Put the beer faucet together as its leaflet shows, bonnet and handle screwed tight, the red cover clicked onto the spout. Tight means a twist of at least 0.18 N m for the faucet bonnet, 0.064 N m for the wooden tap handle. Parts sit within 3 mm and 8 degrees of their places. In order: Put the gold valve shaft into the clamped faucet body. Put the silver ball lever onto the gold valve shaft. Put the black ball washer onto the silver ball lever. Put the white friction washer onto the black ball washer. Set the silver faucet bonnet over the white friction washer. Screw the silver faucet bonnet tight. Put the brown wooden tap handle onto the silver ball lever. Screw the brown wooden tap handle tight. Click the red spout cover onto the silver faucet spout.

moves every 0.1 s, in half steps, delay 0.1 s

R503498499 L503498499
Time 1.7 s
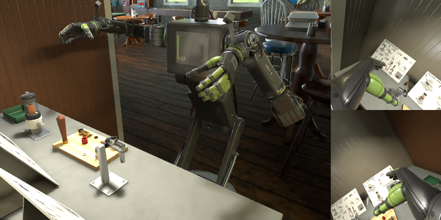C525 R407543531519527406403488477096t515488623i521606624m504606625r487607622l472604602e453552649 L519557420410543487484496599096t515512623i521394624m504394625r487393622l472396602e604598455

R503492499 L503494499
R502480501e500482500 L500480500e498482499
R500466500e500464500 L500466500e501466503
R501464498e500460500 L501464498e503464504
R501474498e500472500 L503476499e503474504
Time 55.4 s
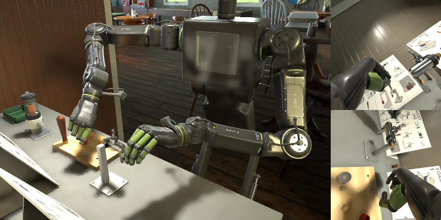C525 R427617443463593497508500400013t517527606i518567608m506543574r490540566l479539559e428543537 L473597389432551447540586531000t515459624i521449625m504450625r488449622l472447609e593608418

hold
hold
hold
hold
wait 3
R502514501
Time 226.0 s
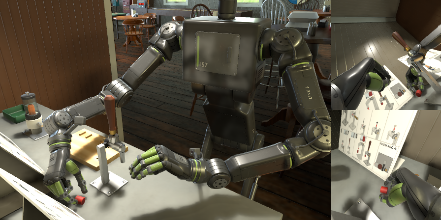C525 R436629390551584482467500406016t515525624i516569625m506544574r490540566l478539559e454591489 L477604386407532482531595506000t515459624i521449625m504450625r488449622l472447609e603595404

R503512499
hold
hold
R501498503t500504500i499497500
hold
Rt500504500i500496500
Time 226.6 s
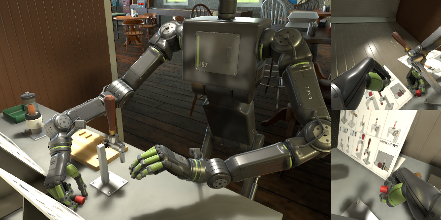C525 R436631390550584482467500406015t515526624i515568625m506544574r490540566l478539559e454591488 L477604386407532482531595506000t515459624i521449625m504450625r488449622l472447609e603595404

Rt500504500i500496500
Ri500496500
Rt500503500i500496500
Rt500501500i500498500
Rt500508498i501492498m501500499r500500498l501501499
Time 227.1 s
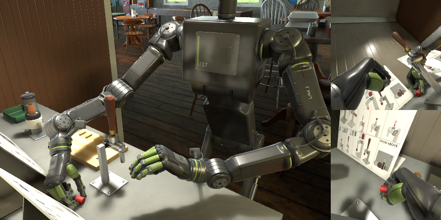C525 R436631390550584482467500406008t515531624i515564626m506544574r490540566l478539559e454591488 L477604386407532482531595506000t515459624i521449625m504450625r488449622l472447609e603595404

Rt501514495i502486495m501500497r500500497l501500497
Rt501516494i502484494r500500497l501500497
Rt502516495i503483494m500500497r500500497l501500497
Ri503484495m500500497r500500497
Rm500500497r500500497l500500498
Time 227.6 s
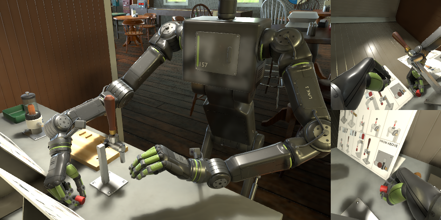C525 R436631390550584482467500406006t515532624i515562625m507544570r490540562l479539556e454591488 L477604386407532482531595506000t515459624i521449625m504450625r488449622l472447609e603595404

Rt501516495m500500497r500500497l500500498
hold
R502494504m500500497r500501497l500501498
R505482508
R503468514m500500497
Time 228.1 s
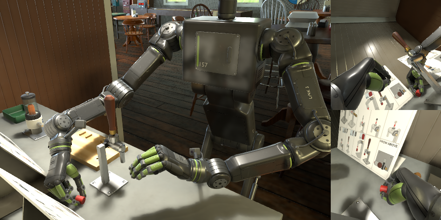C525 R436631390550584482467500406006t515532624i516562625m507544566r491540558l479540553e454591488 L477604386407532482531595506000t515459624i521449625m504450625r488449622l472447609e603595404

R502462523500500504500t502516495m500501498r499501499l500501499
R498464534497496512500
R490468555496490526500
R483470574494484536500r500501499l500501499
R485474585494482544500
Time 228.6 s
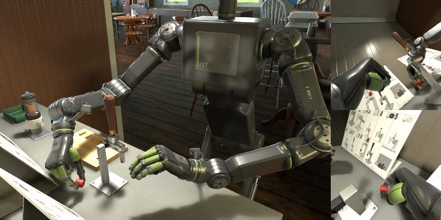C525 R434622400538591482472493404006t515532624i516562625m507545563r490541557l478541551e450593499 L477605386407532482531595506000t515459624i521449625m504450625r488449622l472447609e603595404

R494478586493482545500
R507482584493480545500
R521488584493480545500
R540494581493480545500
R552498579495480546500
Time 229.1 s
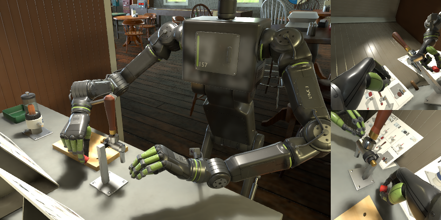C525 R435618423500598480495480402006t515533624i516562625m507545563r490542556l478542551e446595526 L477604386407532482531595506000t515459624i521449625m504450625r488449622l472447609e603594404

R559502569495480546500
R563506555494480548500
R567510532494480548500
R571512511493478550500
R572516483494478552500
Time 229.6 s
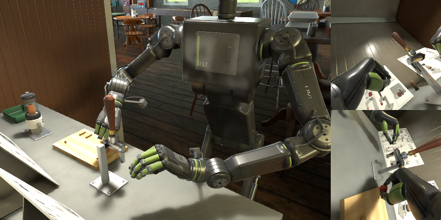C525 R450619437461587470524478405006t515533624i516562625m507545563r490542556l478542551e450594547 L477604386407532482531595506000t515459624i521449625m504450625r488449622l472447609e602594404

R572520462493478554500
R570520454492480551500
R561520455493482545500
R543518461496486533500
R526516469497490520500
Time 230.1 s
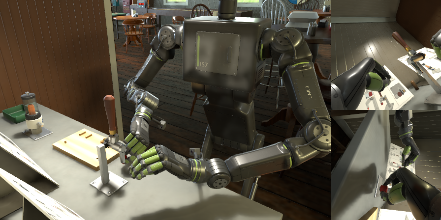C525 R466624426434560456549490413006t515533624i516562625m507545563r490542556l478542551e462608539 L477604386407532482531595506000t515459624i521449625m504450625r488449622l472447609e602594404

R514516473497494512500
R506514478498496508500
R503508488
hold
hold
